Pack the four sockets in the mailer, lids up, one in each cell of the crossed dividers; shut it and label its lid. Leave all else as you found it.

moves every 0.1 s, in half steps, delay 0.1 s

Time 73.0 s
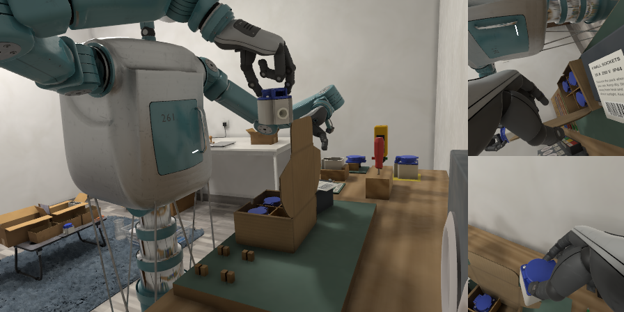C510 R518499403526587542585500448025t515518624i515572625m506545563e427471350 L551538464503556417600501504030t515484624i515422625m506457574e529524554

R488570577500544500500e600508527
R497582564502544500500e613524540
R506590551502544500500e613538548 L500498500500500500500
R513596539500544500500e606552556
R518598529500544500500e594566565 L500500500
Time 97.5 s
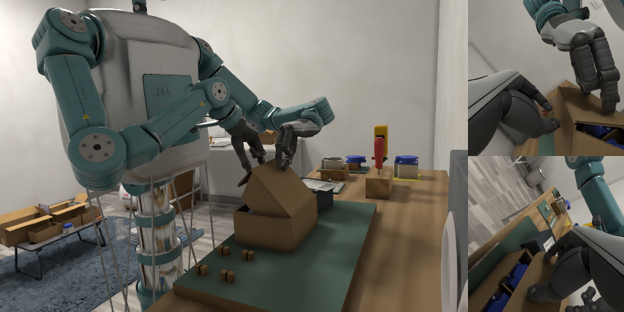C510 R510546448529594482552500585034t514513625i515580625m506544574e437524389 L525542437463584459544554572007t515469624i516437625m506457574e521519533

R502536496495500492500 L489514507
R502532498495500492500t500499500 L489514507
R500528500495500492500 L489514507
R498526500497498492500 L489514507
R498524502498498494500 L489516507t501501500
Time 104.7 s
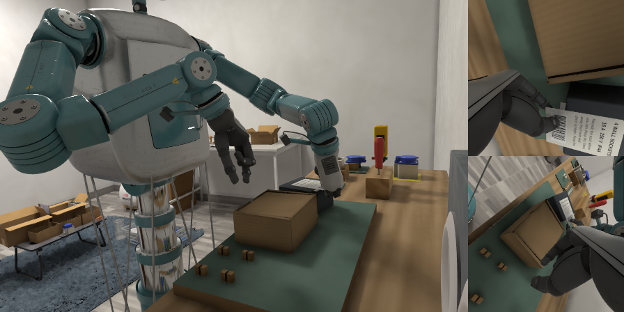C510 R500540406513592464557523579013t515527625i515567625m506543574e425508367 L557565455515559579478424561001t515466624i516443626m506457574e525502498

Lt500495500i501505500
Lt500495500i500504500
Lt500496499i500505498
L500502502t501487495i502514494m500500498
Lt502478490i504521489m500500497
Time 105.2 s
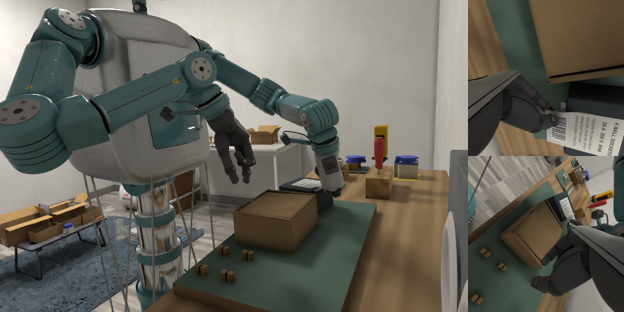C510 R501540406513592464557523579013t515527625i515567625m506543574e425508367 L557564455515559580478424561000t515463625i517448625m506457574e525502497

Lt503474488i504522488m500500497
Li504522489m500500497
Lm500500497
Lt505477490m500500497
L500490500m500500497
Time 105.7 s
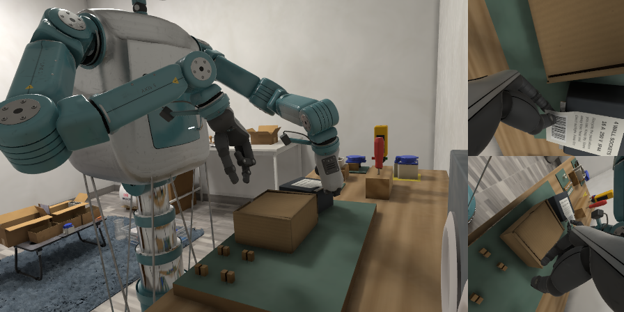C510 R500540406513592464557523579013t515527625i515567625m506543574e425508367 L557565455515559580478423560000t513460623i518451624m507456569e525502497

L500472500t506477490m500500497
L498452502t506480492i503517492m500500497
L498434504t506479491i503518491m500500497
L497426508t506481492i503516492m500500497
L498424506500496500500t507479490i504519490m500499498e529462512
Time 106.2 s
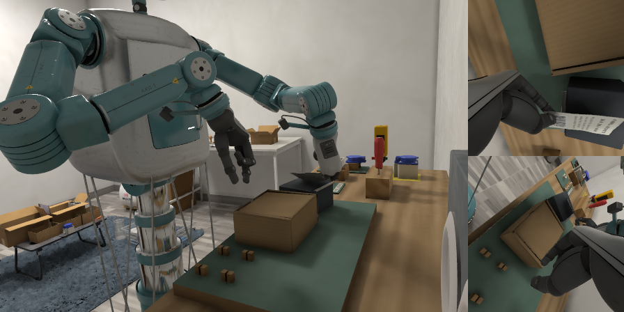C510 R500540406513592464557523579013t515527625i515567625m506543574e425508367 L556553456515559579478424561000t513460623i517451624m507456565e528500501

L492436501502482504500t507477490i504520490e526452498
L484452493502464506500m500499499e513454481
L479470484501450508500t506480492i503517492e502460470
L477486480499444508500t506488496i502510496e498462468
L475496480499442508500t506491497i501506497e498466472
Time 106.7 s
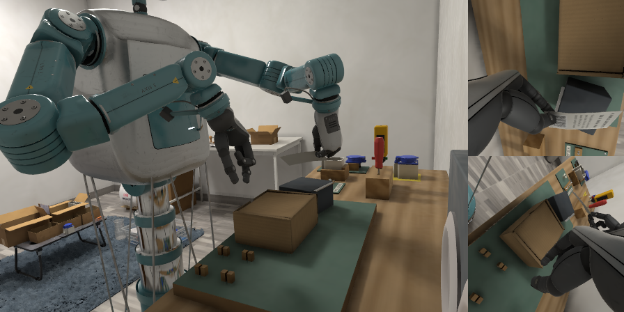C510 R500540406513592464557523579013t515527625i515567625m506543574e425508367 L552540455489559580465422552000t514460623i518451625m507455563e533489499

L477500480499442508500t506490496i501508496e498472476
L477502480499442508500t505487495i501511495e495486482
L477502482499442508500t505489496i501510496
L475502484499442508500t505491497i501507498
L473502484499442508500e503504508
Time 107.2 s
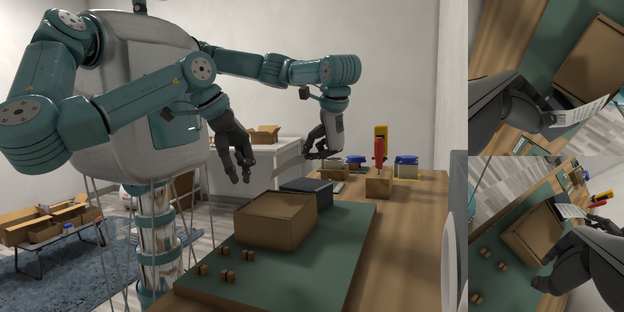C510 R500540406513592464557523579013t515527625i515567625m506543574e425509367 L543540449445556561449419528000t515460623i517450625m507455562e532484493

L475502484499442508500i501507497e507504517
L475502486499442508500e512506527
L471502486499442508500e516510535
L471502486499442508500e515518541
L473506486499442508500
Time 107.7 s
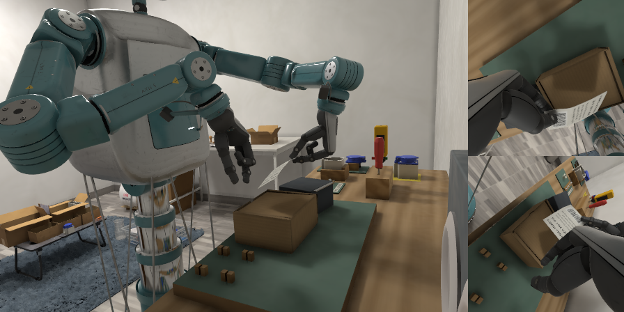C510 R500540406513592464557523579013t515527625i515567625m506543574e425508367 L535540443417552522447415499000t515460623i517450625m507455562e534486499

L475510488499446508500
R509504511 L480522493500458506500
R524512532 L490540497502474504500
R540520551498500498500 L502554500500488502500
R553524568 L512558505500496500500
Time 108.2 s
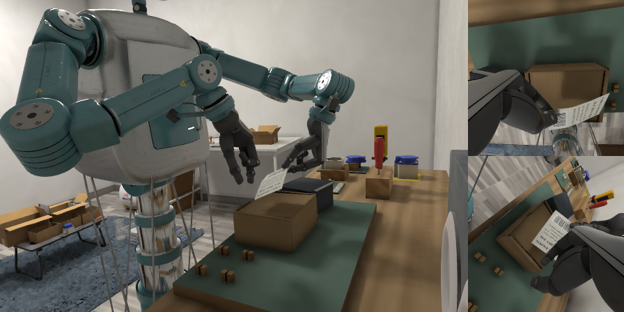C510 R504542410513592464557523579013t515527625i515567625m506543574e428510369 L530546439412547490456413481000t515460623i517450625m507455562e535493508

R553524568 L518556507
R544518557 L518550507
R527512536 L512536505
R511506515
hold
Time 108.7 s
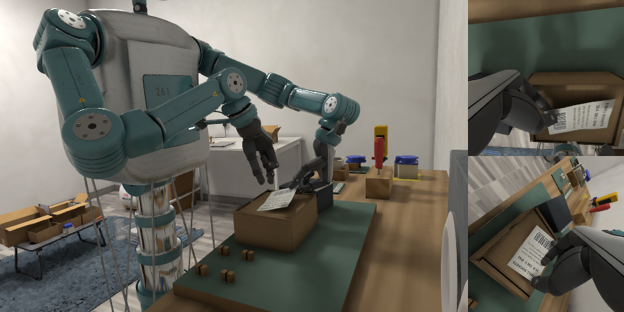C510 R515546424514592463557523579013t515527625i515567625m506543574e442515380 L533559441412547489456412480000t515460623i517450625m507455562e532498505

L500500500
hold
R500508496 L504500498500502500500
R501522492500500498500 L507500492500508500500
R501538488498500498500 L507498486500514500500
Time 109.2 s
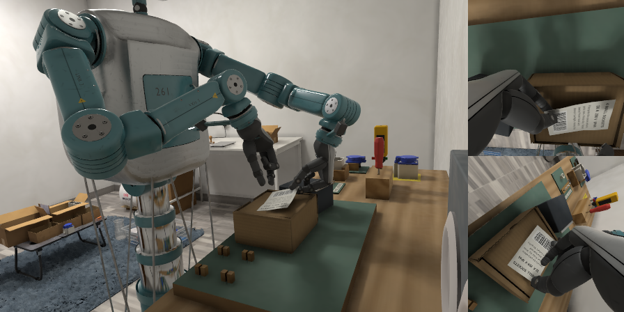C510 R515548424514592463557523579013t515527625i515567625m506543574e442515380 L534559441412547490455413481000t515460623i517450625m507455562e532498505

R501546484 L507498486500514500500
R503544484 L505500492500510500500
R503538488500500498500
R501532492 L500498500
R500528496 L498492498
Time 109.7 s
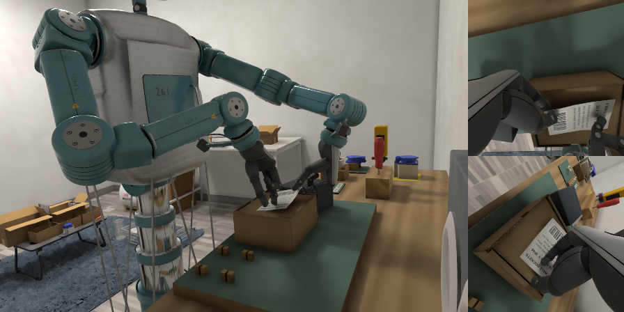C510 R516559420516591462557523579013t515527625i515567625m506543574e437518380 L535559439412547498454412485000t515460623i517450625m507455562e529495497

R500520498 L498492496
R498516498
R496514496
Ri499504501
hold
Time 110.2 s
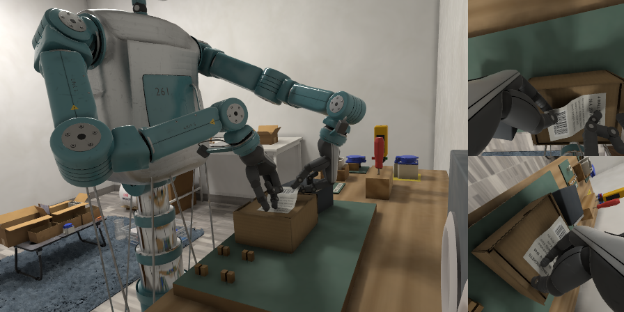C510 R516561421517591463557521579011t515527625i515563624m506543574e436519381 L535558438412547498454413485000t516460623i517450625m507455562e529495497

Ri500505502
Ri500506502
L502500498
Ri499507502
hold
Ri499508502
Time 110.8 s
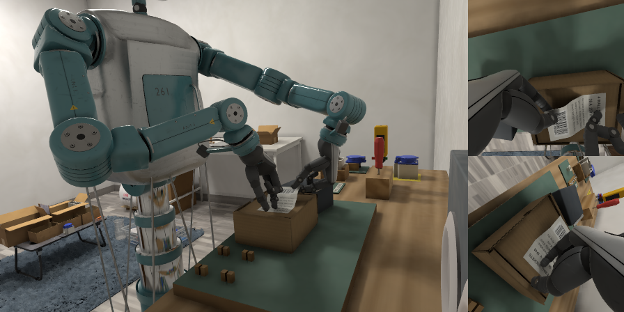C510 R516560421517591463558521579011t515527625i515564625m506543574e436519381 L535558438412547498454413485000t516460623i517450625m507455562e529495496

hold
Ri500509501 Lt503493498i501506498
Lt501497499i500502499
Ri500510501 Lt500501500i500499500
Lt500501500
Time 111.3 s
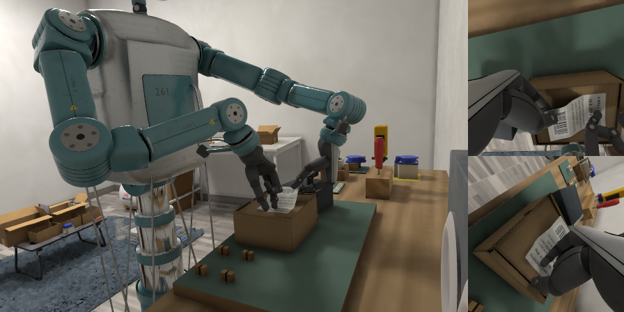C510 R516560421517591463558521579011t515527625i515564625m506543575e436519381 L535558438412547498454413485000t515461624i517450625m507455562e529495496

Lt500502500i500498500
Ri499510502 Lt500503500i499497500
Lt500505500i499492500m500500502
Ri499511502 Li498490500
Li499490500m500501507
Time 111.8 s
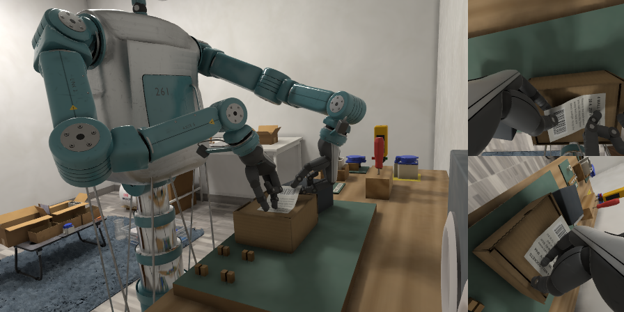C510 R516560420517591463558521579012t515527625i515565625m506543575e436519381 L535558438412547498454413485000t515464624i516446625m507455563e529495496

Ri500511502 Li499492500m500501504
Lm500501507
L508498503t500501501m500500505
R498514496i500512502 L510496507i500500501m500500505
R498514496498500504500 L513496509i500501501
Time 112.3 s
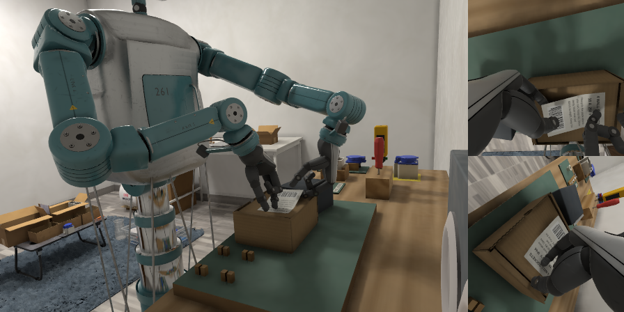C510 R516560420517591463558521579012t515527625i515565625m506543575e436519381 L534558438412547498454412485007t515467624i515435625m507457571e529495496

L517498513i499502500
L519500515i499503500
L523500518
R498516498i500509502 L526498522i499502500
R496514498i500507502 L528492526i499501499
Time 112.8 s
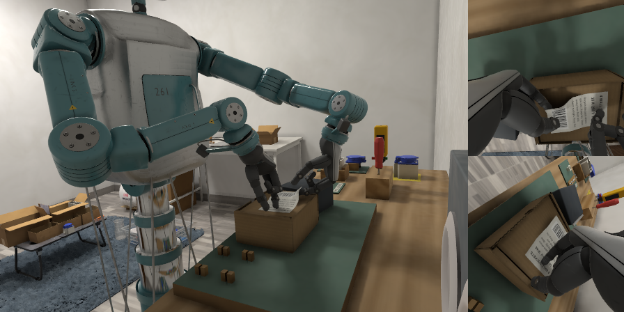C510 R516560420518591463558521579014t515527625i515569626m506543575e436519380 L536557440411546498454412485006t515468625i515438626m507456574e530495498

R492506499i501503501 L532480534
R486494501500500506500i501502501 L527468538i500500499
R477496510501500508500i501500500 L531458548e530482556
R473502518502500506500i501497500 L532454556e530476560
R479512517i500494499 L532454562i500500501
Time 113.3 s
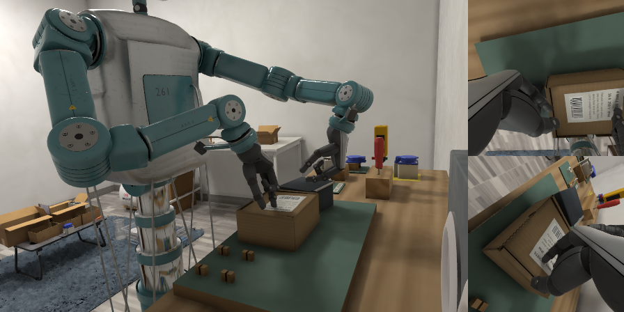C510 R513559421515592463557522579017t515527625i515574627m506543575e436518380 L544551450412547498454413485005t515468625i515439625m507456574e536492508

R492516505500500502500i500493499 L531456564
R500504506i500494498 L528462558
R505494512i501495499 L521470546
R520492532i501497499 L510482525
R529500546i500499500 L503494508
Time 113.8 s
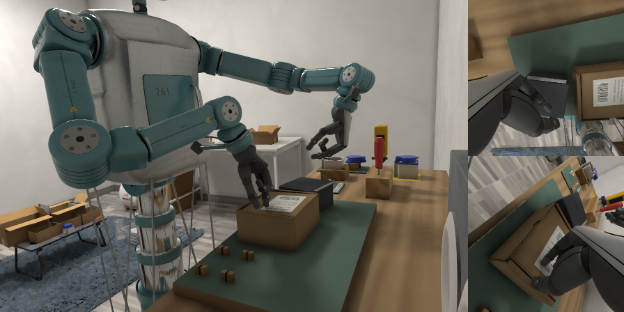C510 R511560425514592464557523579012t515527625i515566625m506543575e436519381 L552540466412547498454413485005t515468625i515439626m507456574e541487523

R521512536i500501500
R509514513
R504500498
R507488492
R521490485498500496500i499502501
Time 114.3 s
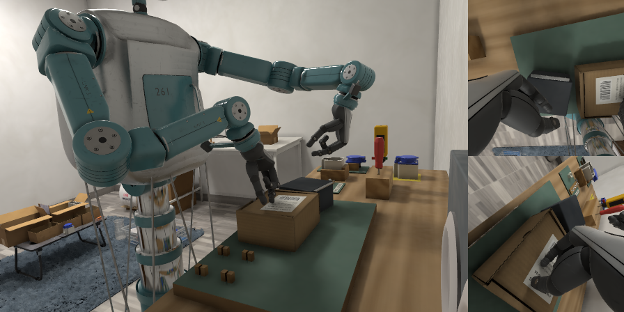C510 R516561431513592464557523579012t515527625i516565625m506543575e441521387 L552539467412547498454413485005t515468625i516439626m507456574e541487524

R531500482496500494500
R523512488
R508514495
R499502490
R500490476498500500500
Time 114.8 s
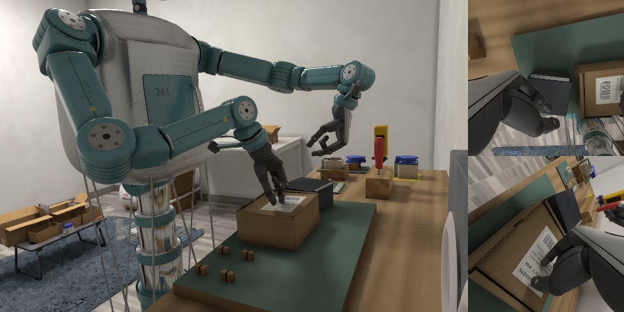C510 R521560429516591463557522579012t515527625i515565625m506543575e443520387 L552539467412547498454413485005t515468625i516439626m507456574e541487524

R502492450496500496500i500501500
R503500434496500494500
R499512454
R501516484
R504502506
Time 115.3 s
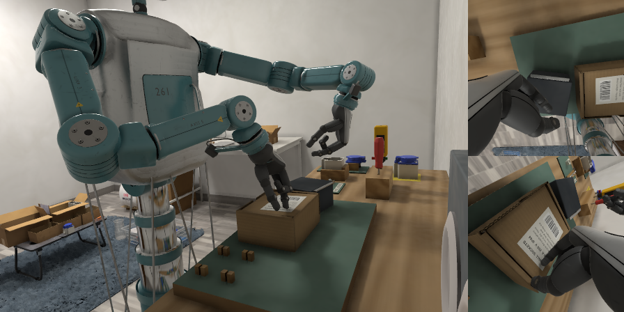C510 R521560417519590461558522579012t515527625i515566626m506543575e439517381 L552539467412547498454413485005t515468625i516439626m507456574e541487524

R507490513i500501500
R520492533
R529500548
R519512535
R507514513
